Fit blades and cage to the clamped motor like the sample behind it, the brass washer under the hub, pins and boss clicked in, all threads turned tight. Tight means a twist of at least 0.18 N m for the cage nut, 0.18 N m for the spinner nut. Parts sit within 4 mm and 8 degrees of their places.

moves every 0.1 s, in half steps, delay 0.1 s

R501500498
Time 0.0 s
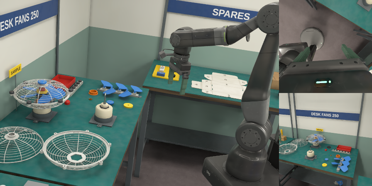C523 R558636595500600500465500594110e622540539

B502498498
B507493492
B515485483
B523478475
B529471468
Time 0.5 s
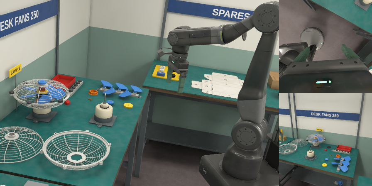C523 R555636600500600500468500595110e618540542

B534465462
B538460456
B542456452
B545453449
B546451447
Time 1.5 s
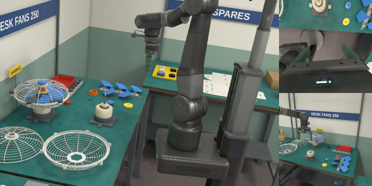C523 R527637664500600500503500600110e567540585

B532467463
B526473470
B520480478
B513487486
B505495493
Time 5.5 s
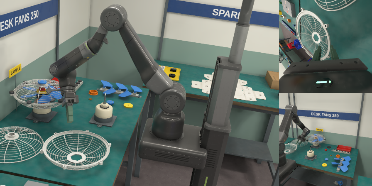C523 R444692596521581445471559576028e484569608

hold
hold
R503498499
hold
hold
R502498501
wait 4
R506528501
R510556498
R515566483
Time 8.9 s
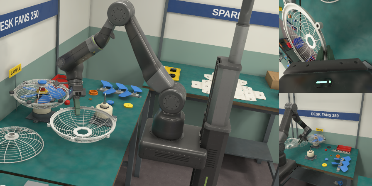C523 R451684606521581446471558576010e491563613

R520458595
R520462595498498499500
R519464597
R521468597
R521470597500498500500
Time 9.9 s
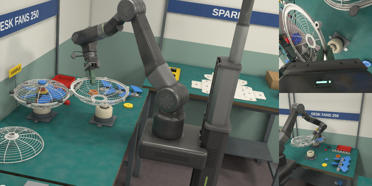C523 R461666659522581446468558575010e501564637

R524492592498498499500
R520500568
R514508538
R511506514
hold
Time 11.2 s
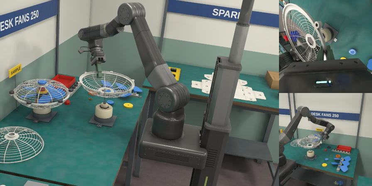C523 R467666681523581446467558574010e501570648

R502498496
R504500497498502499500
R508514502497510496500
R513534506498518495500
R511552505497514496500
R507560499
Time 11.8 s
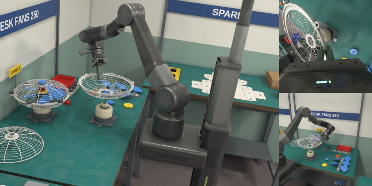C523 R468670682521581444474559576010e501572651

R502558496
R502548496
R502526496
hold
hold
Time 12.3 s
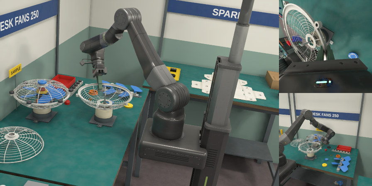C523 R469684682520580444476560576010e497578655

R503496499
hold
hold
R503496499
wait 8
R502498496
hold
hold
hold
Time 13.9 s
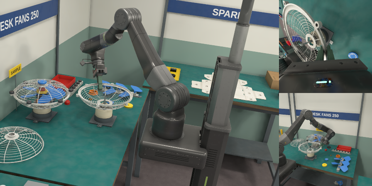C523 R469684682520580444476560576010e497578655

R499512497
R498526499
R500526500
R503516499
R503506499
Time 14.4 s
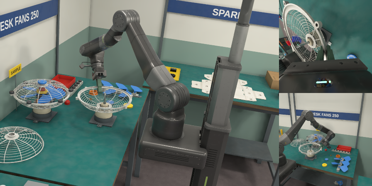C523 R468689682520580444476560576010e496580657

hold
hold
R502498496
R502498496500500500518
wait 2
R501498498500500500500
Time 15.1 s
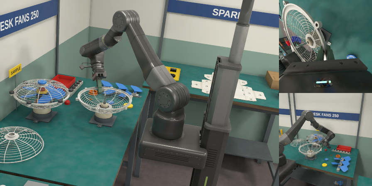C523 R468690682520580444476560577018e495581657

hold
hold
R497480510
R493462523
R488450532504498502500
R488448539506496505500
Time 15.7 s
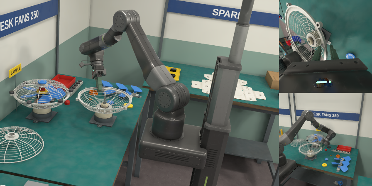C523 R467686685520580444476560576028e496580657

R483448552513492511500
R481454566520488514540
R478478576525486517500
R481508580524484519500
R482538581525482517500
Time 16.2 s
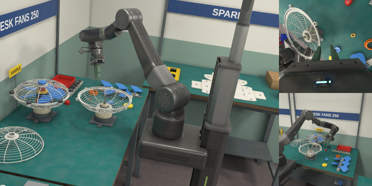C523 R462674701515589457464545581041e499579657

R485558580528482516500
R483566579528482516500
R483566579528482516500
R485566580529482514500
R486562578528482512500
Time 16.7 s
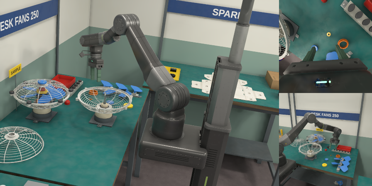C523 R457689723507598481445519581068e496587664

R488552565524486510500
R489538548518490509500
R495520524511494505500
hold
hold
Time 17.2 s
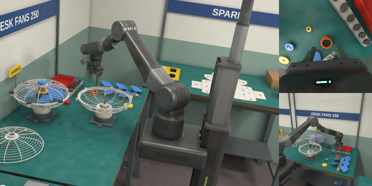C523 R454701739500600500435500576068e494595669

hold
hold
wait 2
R502518501
R502536505
R502548505
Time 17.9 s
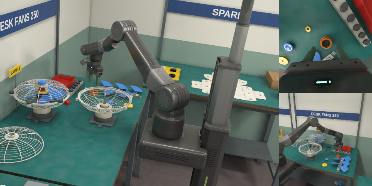C523 R454703739500600500435500576068e494596670

R501546503
R501538498
R501524498
R501510498
hold
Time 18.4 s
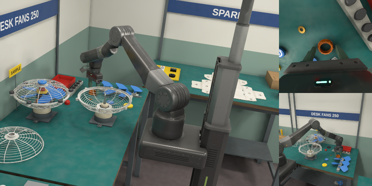C523 R454714740500600500435500576068e492603672

hold
R502498496500500500460
R502498496500500500460
R501498498500500500460
hold
R503498499500500500460
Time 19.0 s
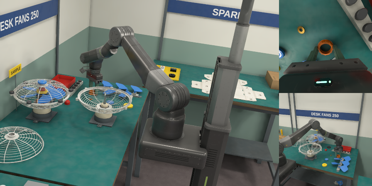C523 R454714740500600500435500576048e492604673

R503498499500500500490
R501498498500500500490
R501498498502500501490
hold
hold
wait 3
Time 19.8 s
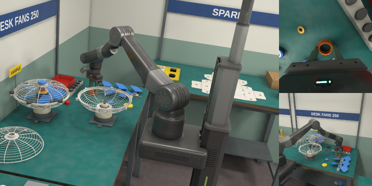C523 R454714740500600500435500576047e492604672

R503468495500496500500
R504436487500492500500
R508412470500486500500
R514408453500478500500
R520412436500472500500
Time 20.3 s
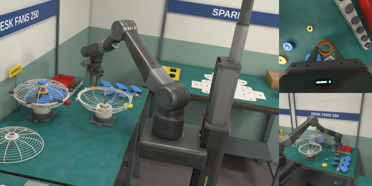C523 R455701736500600500429499570048e494595669

R524422425500470500500
R524432416498468499500
R525438410498466499500
R527444409500466500500
R528444407500466500500
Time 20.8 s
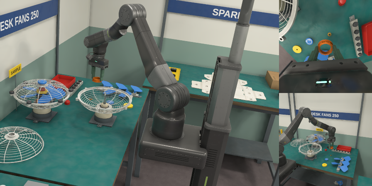C523 R461682715499600500411499546047e502572653

R528444407498464499500
R527444406498464499500
R527444406500464500500
R527444406500466500500
R528444407498466499500
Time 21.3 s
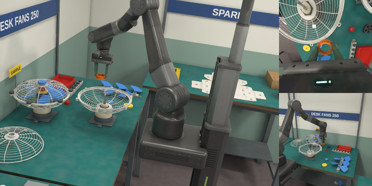C523 R468667690499600501401499514047e514555633

R528446407498464499500
R527454406500464500500
R527470406500464500500
R526502412498466499500
R521538426498472499500
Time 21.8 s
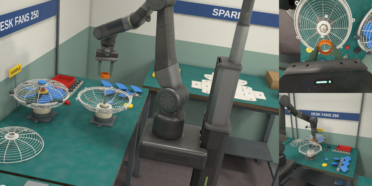C523 R475656665499600501402499481047e530545614

R514572449500478500500
R507590472500482500500
R504588488
R502574496500496500500
R503562499
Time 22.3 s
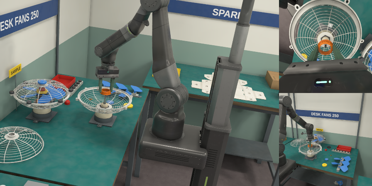C523 R478676655500600500406500465047e524546615

R503550499
R501528498
R500508500
hold
hold
hold
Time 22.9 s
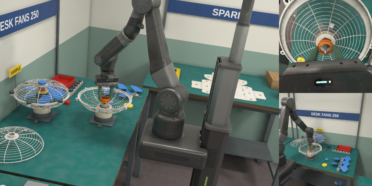C523 R478685655500600500406500465047e515550619

hold
hold
R500500500
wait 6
R501514498
R502528496
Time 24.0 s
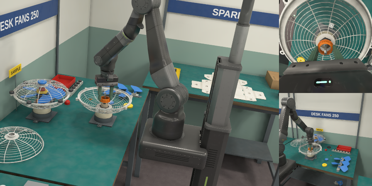C523 R478686655500600500406500465047e515550619

R502528496
R503520499
R503510499
hold
hold
R501502498500546500500
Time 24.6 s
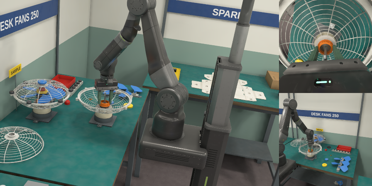C523 R478691655500600500406500465047e511553621

R501502498500590500500
R501502498500608500500
R503502499500610500500
R503502499500610500500
R501502498500610500500
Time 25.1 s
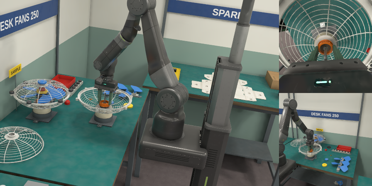C523 R478691655500600500407500536047e511553621

R501502498500610500500
R501502498500610500500
R502502501500610500500
R502502501500610500500
R502502501500612500500
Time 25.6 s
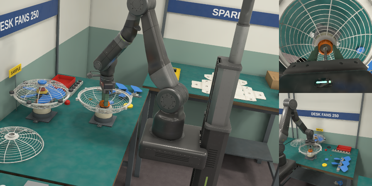C523 R478691655500600500481500598047e510553621

R502502501500612500500
R502502501500610500500
R502500501500610500500
R502500501500610500500
R502500501500610500500
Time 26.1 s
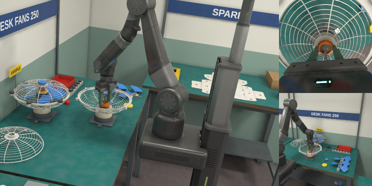C523 R478691655500600500574500567047e510553621

R502500501500610500500
R503500499500610500500
R503500499500610500500
R503500499500610500500
R503500499500610500500
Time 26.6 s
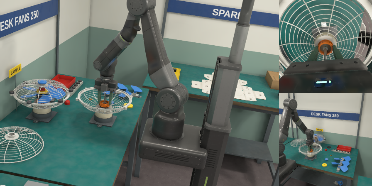C523 R478692655500600500596500472047e510553621

R503500499500610500500
R503500499500610500500
R503500499500610500500
R503500499500608500500
R503500499500600500500
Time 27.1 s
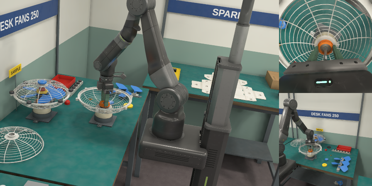C523 R478692655500600500526500403047e510553621

R503500499500564500500
R503500499500524500500
hold
hold
R503500499500500500511
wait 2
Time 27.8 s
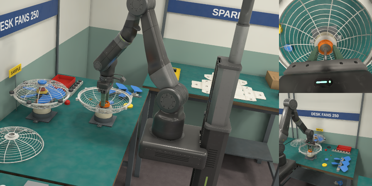C523 R478692655500600500478500403047e510553621

hold
R501498498500492500500
R501498498500454500500
R501498498500414500500
R502500501500396500500
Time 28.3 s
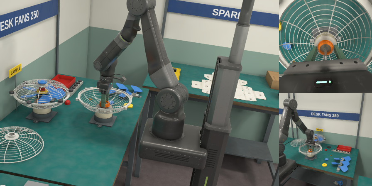C523 R478692655500600500492500400058e510553621

R500500500500394500500
R501498498500392500500
R501498498500392500500
R503498499500392500500
R503500499500392500500
